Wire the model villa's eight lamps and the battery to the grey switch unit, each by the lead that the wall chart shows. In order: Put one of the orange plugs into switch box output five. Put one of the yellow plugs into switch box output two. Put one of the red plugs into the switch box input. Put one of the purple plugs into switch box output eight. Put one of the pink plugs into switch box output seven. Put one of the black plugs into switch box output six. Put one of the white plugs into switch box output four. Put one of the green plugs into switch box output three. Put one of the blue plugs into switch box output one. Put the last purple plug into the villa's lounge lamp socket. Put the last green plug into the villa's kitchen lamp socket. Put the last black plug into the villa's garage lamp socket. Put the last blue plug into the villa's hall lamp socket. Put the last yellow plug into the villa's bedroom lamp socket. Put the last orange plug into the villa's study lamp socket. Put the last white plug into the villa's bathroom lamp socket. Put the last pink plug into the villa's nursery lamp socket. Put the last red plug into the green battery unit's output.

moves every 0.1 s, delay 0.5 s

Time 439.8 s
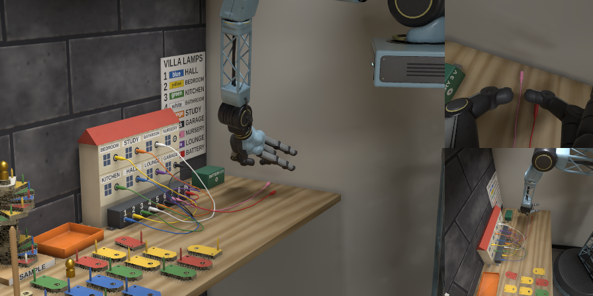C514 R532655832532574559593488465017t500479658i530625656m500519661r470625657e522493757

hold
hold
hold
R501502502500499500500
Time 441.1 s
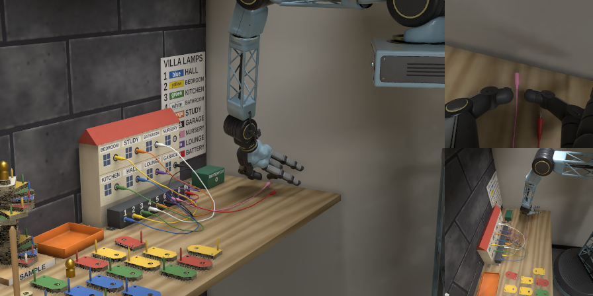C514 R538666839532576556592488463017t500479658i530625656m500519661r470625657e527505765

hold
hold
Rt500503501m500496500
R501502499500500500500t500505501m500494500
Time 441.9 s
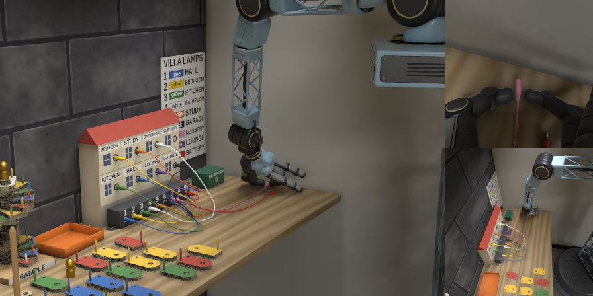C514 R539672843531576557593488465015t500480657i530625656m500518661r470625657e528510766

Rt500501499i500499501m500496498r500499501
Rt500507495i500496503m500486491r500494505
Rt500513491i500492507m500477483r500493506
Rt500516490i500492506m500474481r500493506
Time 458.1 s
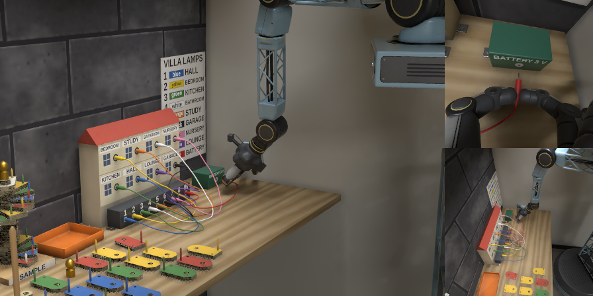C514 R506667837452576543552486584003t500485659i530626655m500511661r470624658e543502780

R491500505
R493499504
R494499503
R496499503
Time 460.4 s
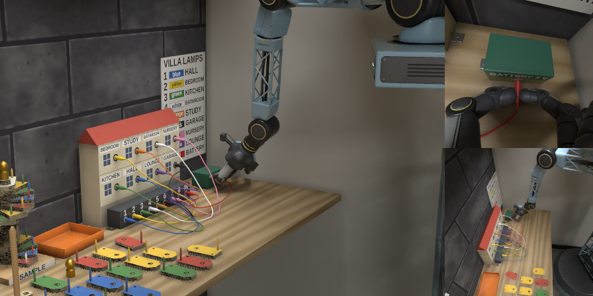C514 R500667841451576543552486584003t500485659i530626655m500511661r470624658e544504780

hold
hold
hold
hold
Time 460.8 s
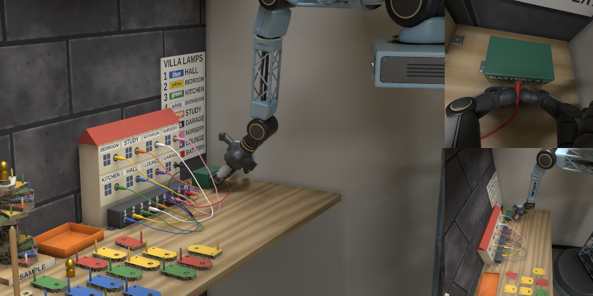C514 R499667841451576543552486584003t500485659i530626655m500511661r470624658e543504780

R499500501t500514491m500478485
R502500500t500505497m500492496r500501500
Rt500499500m500501500
R503499499
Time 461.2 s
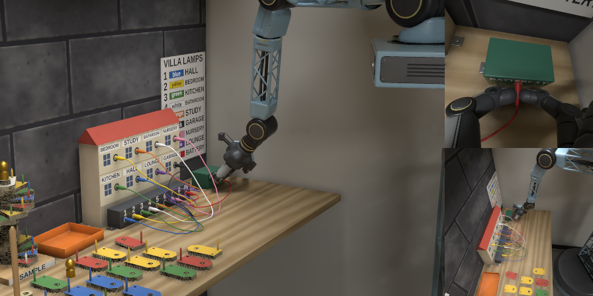C514 R498667842451576543552486584002t500485659i530626655m500510661r470624658e543504780

R506494497t500499500m500502500e498493498
R510487494t500498500m500502500e499484498
R516474487500500501500t500497499m500504500e501470498
R522462480t500494499m500507499e504458498
R524452473500499502500t500492499i500499501m500510499e505451496
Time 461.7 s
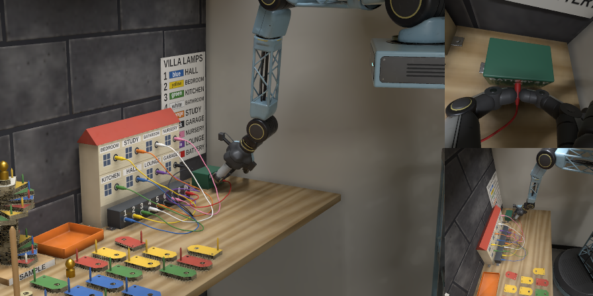C514 R498667842451576543552486584003t500484659i530626655m500510661r470624658e543504780

R524448470501499503500t500490500m500511499
R523447468501499504500t500488501m500512500
R522447467500500504500t500488501i500499501m500512500
R521447465500499505500t500488503m500512502e513451491
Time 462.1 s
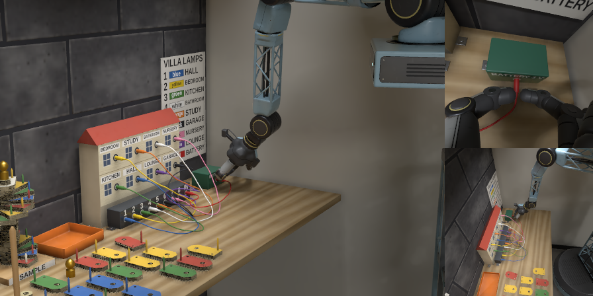C514 R503660838451575543552486584008t500482659i530626655m500513661r470624657e544493779

R520448463501499506500t500493501
R517452458501499507500
R512459452501499509500
R503475444502498512500
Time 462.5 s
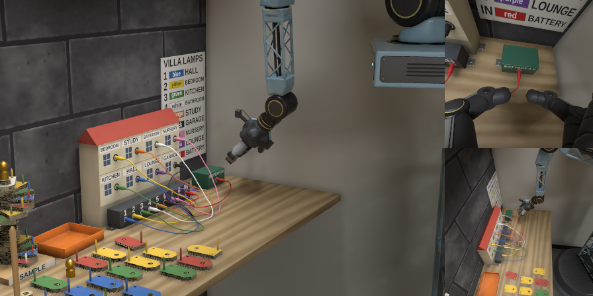C514 R513639826447573544552487584031t500471658i530626656m500526660r470624657e547472776

R494491439503498515500e490521504
R489504439503499515500
R488509445503499514500
R491509459502499512500
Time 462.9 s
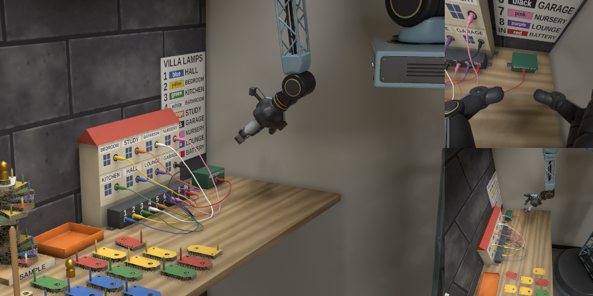C514 R521617808440567545553491584049t500463659i530625657m500535662r470624657e551456772

R495507473502499509500
R497504488501500505500
hold
hold
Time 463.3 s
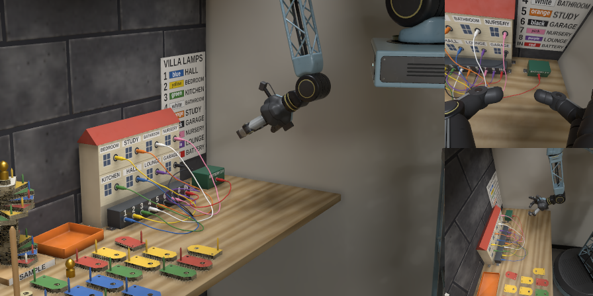C514 R519615788430555546553497585050t500462659i530625657m500536662r470624657e546466773

hold
R500500500
hold
hold
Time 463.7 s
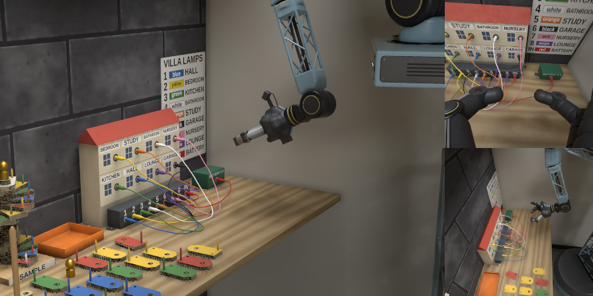C514 R517617778425547547553500585050t500462659i530625657m500536662r470624657e544475775

hold
hold
hold
hold
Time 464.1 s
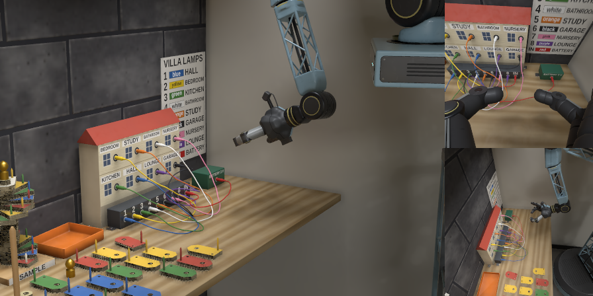C514 R517617778425547547553500585050t500462659i530625657m500536662r470624657e544475775

hold
hold
hold
hold
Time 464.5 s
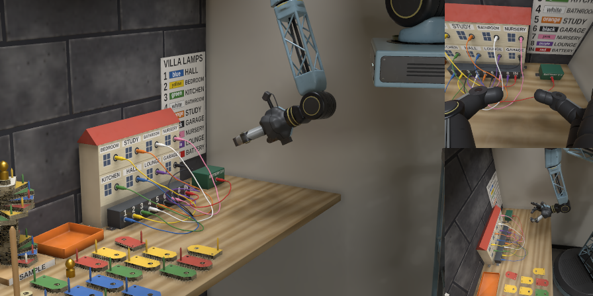C514 R517617778425547546553500585050t500462659i530625657m500536662r470624657e544475775

hold
hold
hold
hold
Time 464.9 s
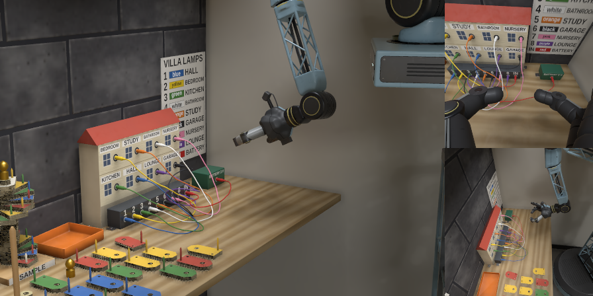C514 R517617778425547546553500585050t500462659i530625657m500536662r470624657e544475775

done
